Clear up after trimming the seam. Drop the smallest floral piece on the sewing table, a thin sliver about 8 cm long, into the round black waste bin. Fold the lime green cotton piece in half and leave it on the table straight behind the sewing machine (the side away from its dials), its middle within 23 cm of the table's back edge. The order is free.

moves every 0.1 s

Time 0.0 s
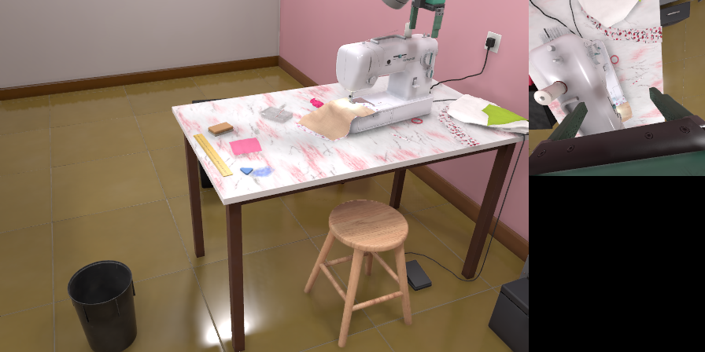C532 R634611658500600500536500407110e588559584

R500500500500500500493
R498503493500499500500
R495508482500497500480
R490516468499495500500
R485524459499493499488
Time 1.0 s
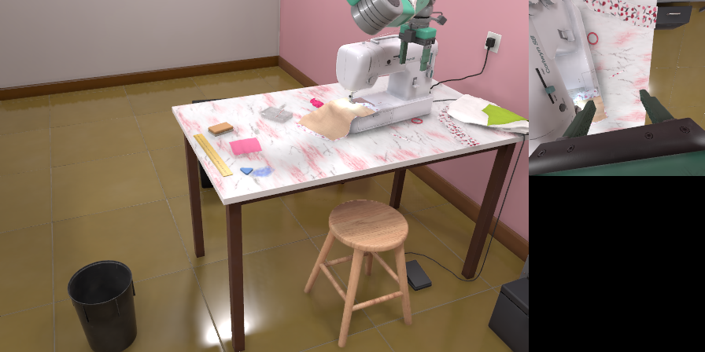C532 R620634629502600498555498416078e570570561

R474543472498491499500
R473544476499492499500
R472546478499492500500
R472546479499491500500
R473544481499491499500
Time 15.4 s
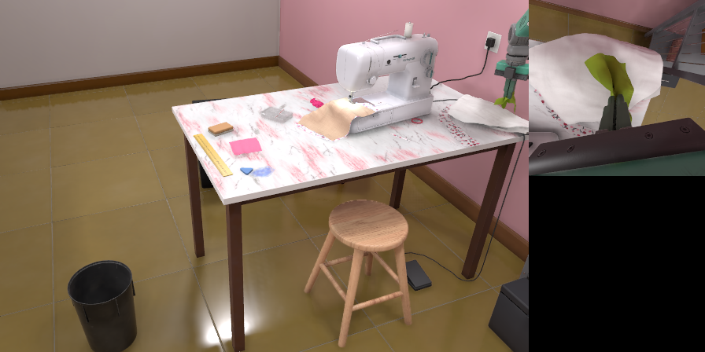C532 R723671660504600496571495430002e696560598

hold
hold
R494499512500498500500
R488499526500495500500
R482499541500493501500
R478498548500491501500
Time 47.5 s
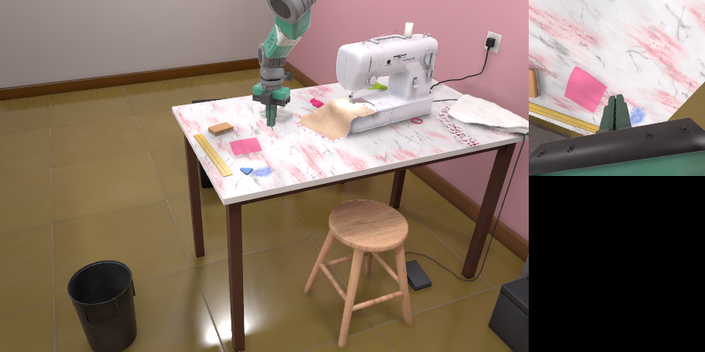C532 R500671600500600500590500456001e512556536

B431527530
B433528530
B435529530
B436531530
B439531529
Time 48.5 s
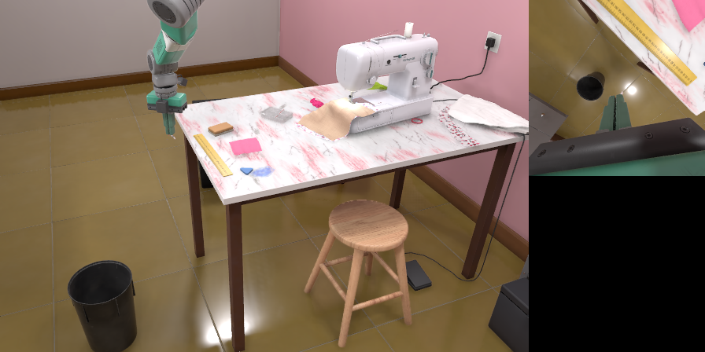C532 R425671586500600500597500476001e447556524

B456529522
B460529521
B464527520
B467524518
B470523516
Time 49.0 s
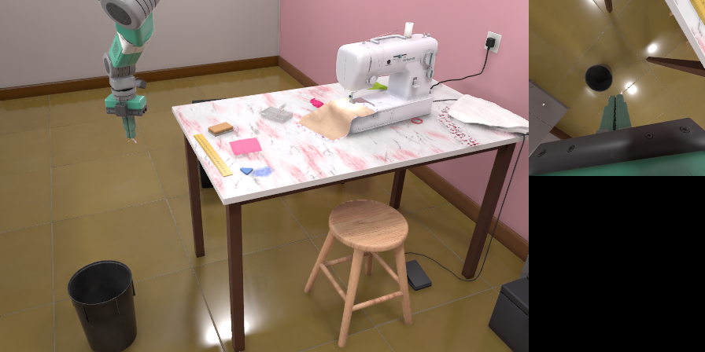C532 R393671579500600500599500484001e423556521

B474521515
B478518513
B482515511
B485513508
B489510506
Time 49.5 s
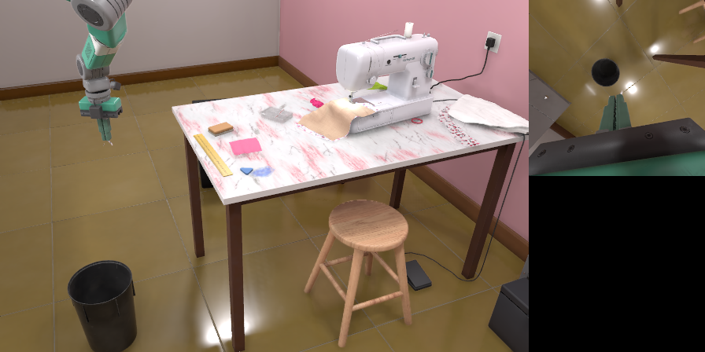C532 R377671576500600500599500489001e409556519

B492507505
B495504503
hold
hold
hold
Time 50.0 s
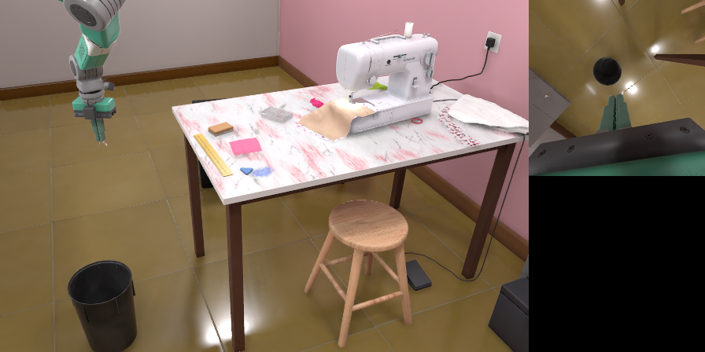C532 R373671575500600500599500490001e407556518

hold
R500501500
R500504500e500505500
R500509500e500509500
R500513500e500514500
R500517500e500517500
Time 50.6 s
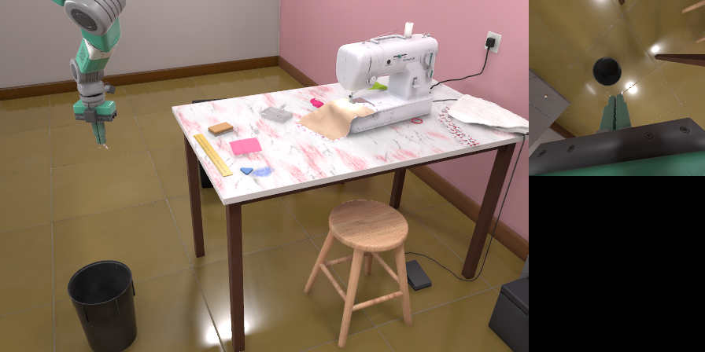C532 R373674575500600500599500490001e406559518

R500521500e500521500
R500525500e499523501
R500527500e498525501
R500525500e499524501
R500522500e500522500
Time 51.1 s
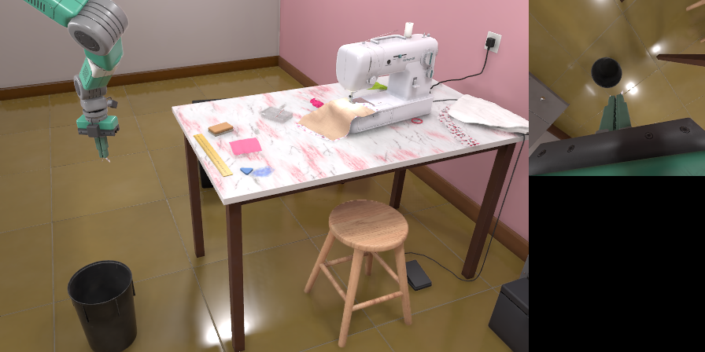C532 R373687575500600500599500490001e406571519

R500521500e500521500
R500520500e500520500
R500521500e500521500
R500520500e501521500
R500522500e501522500
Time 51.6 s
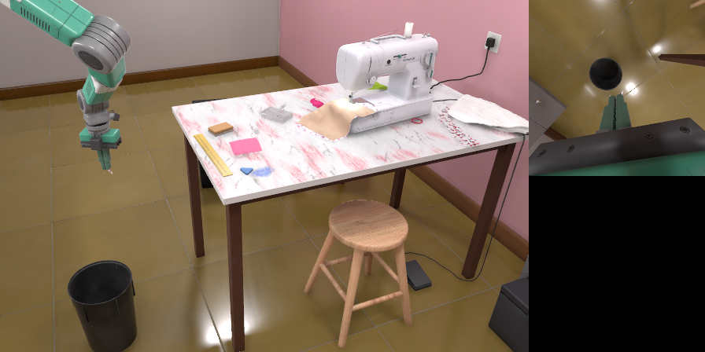C532 R373698575500600500599500490001e406582519

R501523500e500523500
R500524500e499524500
R500523500e500523500
R500523500e500522500
R500522500e500522500
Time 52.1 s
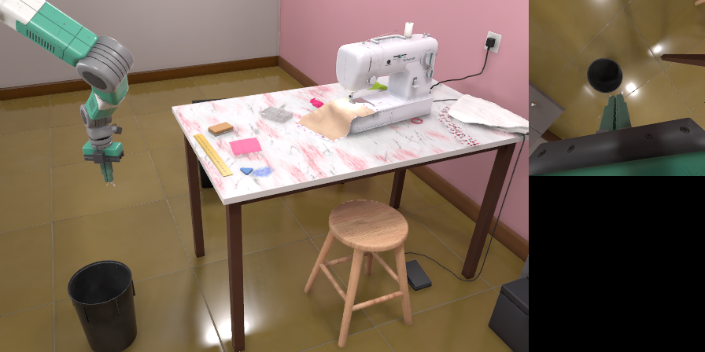C532 R373709575500600500599500490001e406594519

R500521500e500521500
R500520500e501521499
R500521500e501522500
R500523500e500523500
R500522500e500522500
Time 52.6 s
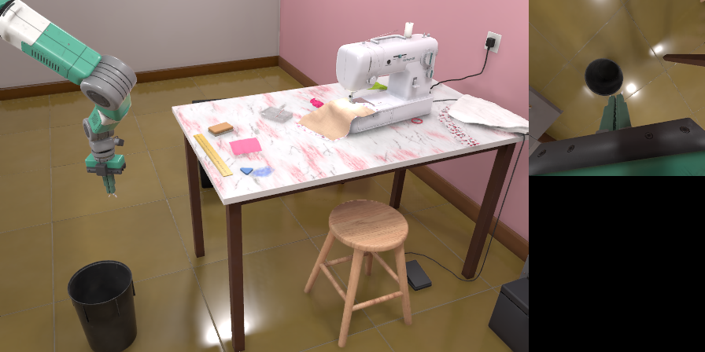C532 R373720575500600500599500490001e406605519

R500522500e500522500
R500522500e500522500
R500521500e500521500
R500520500e500520500
R500521500e500521500
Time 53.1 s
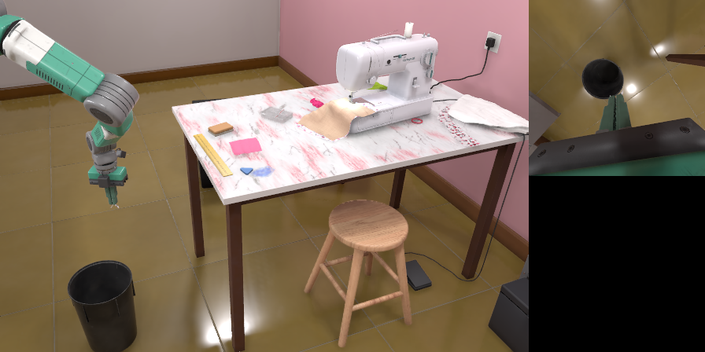C532 R373731575500600500599500490001e406616519

R500522500e500522500
R500522500e500522500
R500521500e500521500
R500521500e500521500
R500519500e501520499
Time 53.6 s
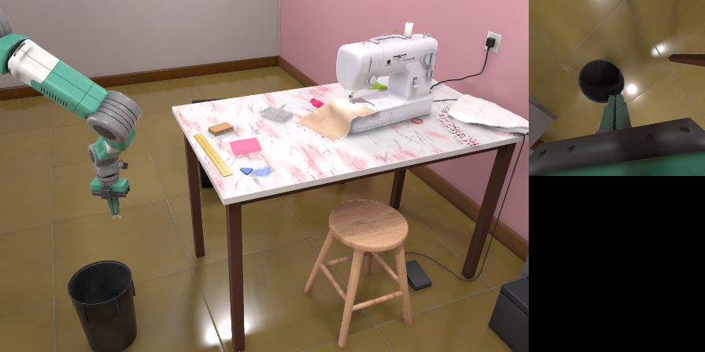C532 R373742575500600500599500490001e406627519

R500516500e503518499
R500511500e502513499
R500506500e501507499
hold
hold
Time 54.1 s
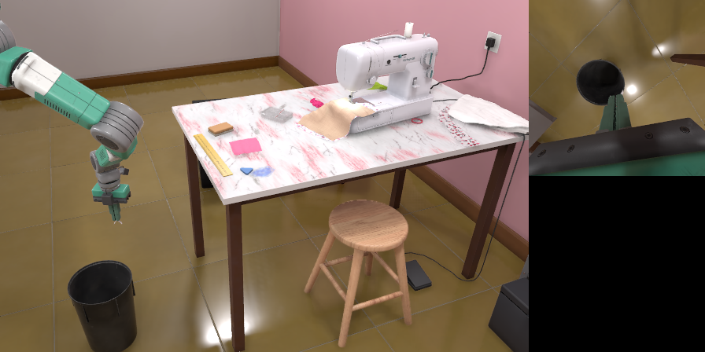C532 R373747575500600500599500490001e407632518

R500501500
hold
hold
R495513498
R489526495
R483540492
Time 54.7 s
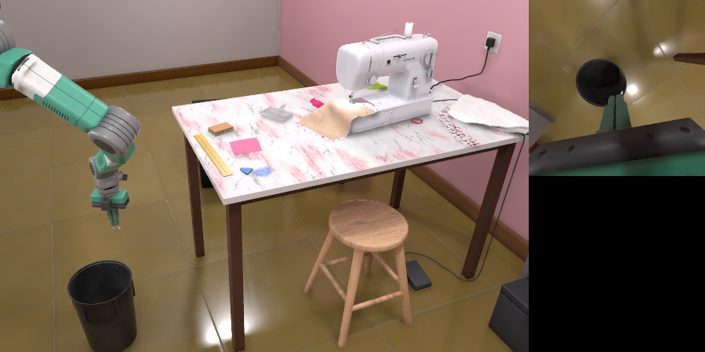C532 R371754574500600500599500490001e404636519

R480547491e471535499
R479552491e460542492
R477553490e452543488
R478553489e450539493
R479553490e454533503
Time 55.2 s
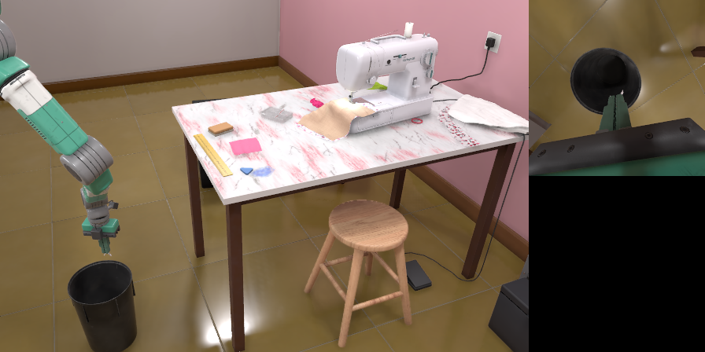C532 R360781569500600500599500490001e384655516

R479551491e457528513
R480547492
R484538493
R489526495
R496513497
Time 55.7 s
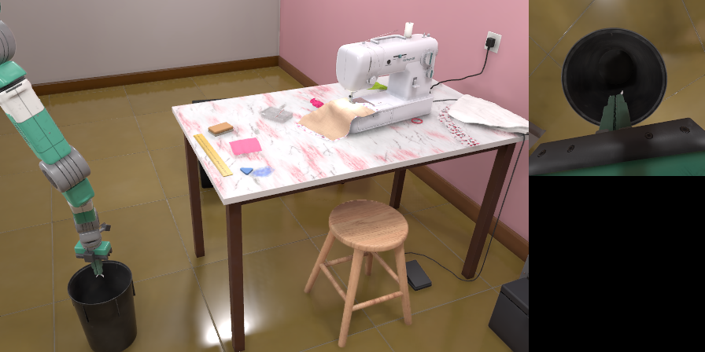C532 R351800566500600500599500490001e365666524

hold
hold
R500500500
hold
R500500500500500500539
R500500500
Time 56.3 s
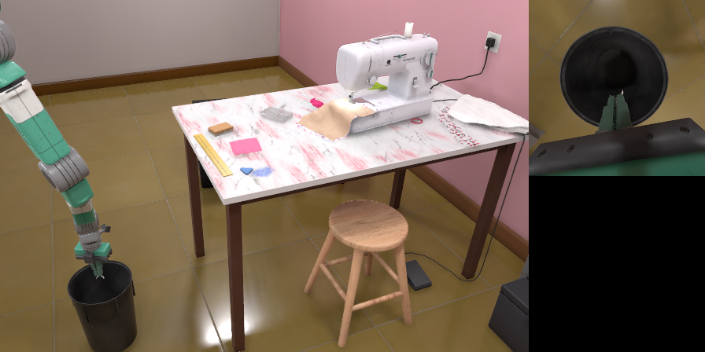C532 R352801565500600500599500490012e364667525

hold
hold
hold
hold
R499494498500500500506
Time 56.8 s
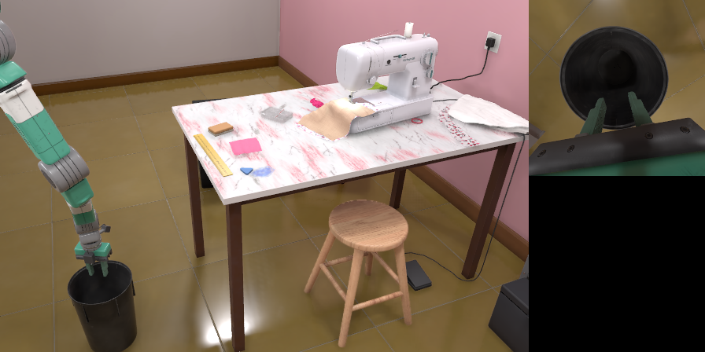C532 R352801565500600500599500490040e364667525

R498485496e504498477
R500486496e498500474
Re495501485
R499499501
hold
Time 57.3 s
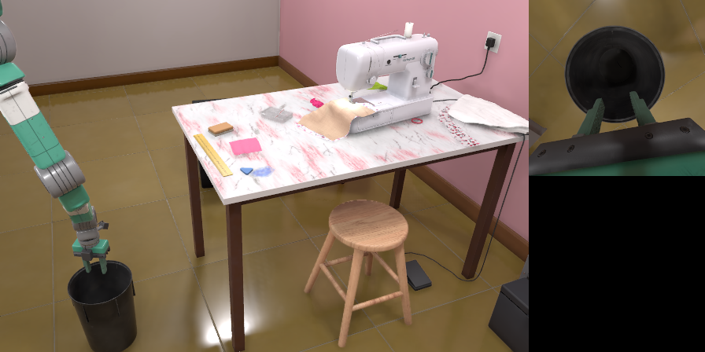C532 R351796564500600500599500490046e364666517

hold
hold
hold
R505490505500500500509
R511479510500500500523
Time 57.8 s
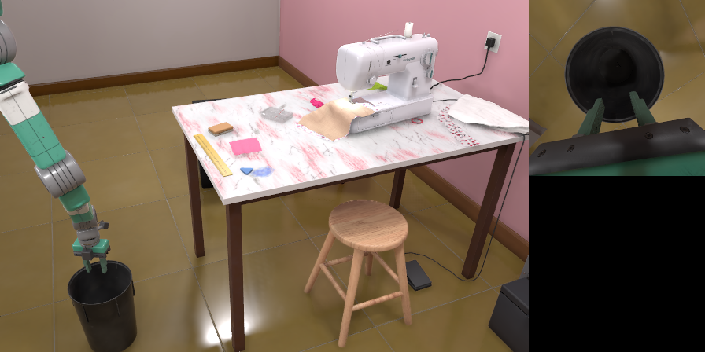C532 R351795565500600500599500490046e365666516

R517468516
R519464518500500500507
R516468516
R512477512
R505488507
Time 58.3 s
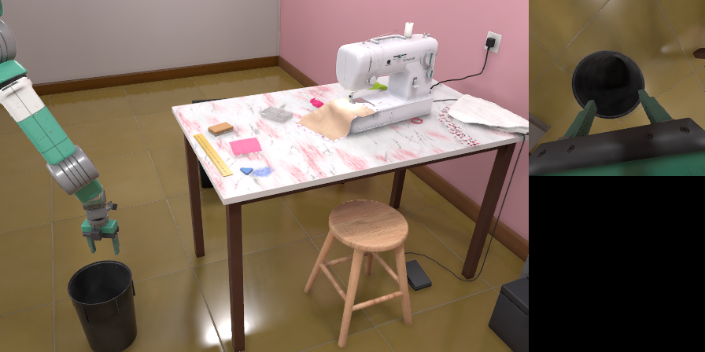C532 R359780572500600500599500490075e376660513

hold
hold
hold
hold
hold
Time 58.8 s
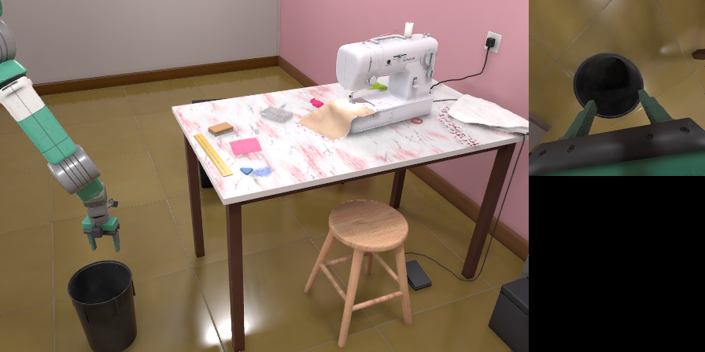C532 R360779573500600500599500490075e376660513

hold
hold
hold
hold
hold
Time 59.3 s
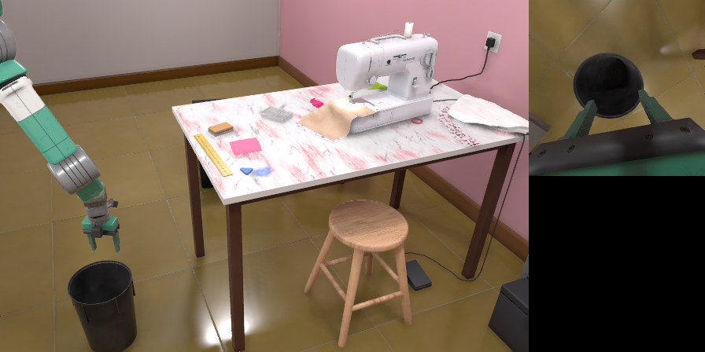C532 R360779573500600500599500490075e376660513

done
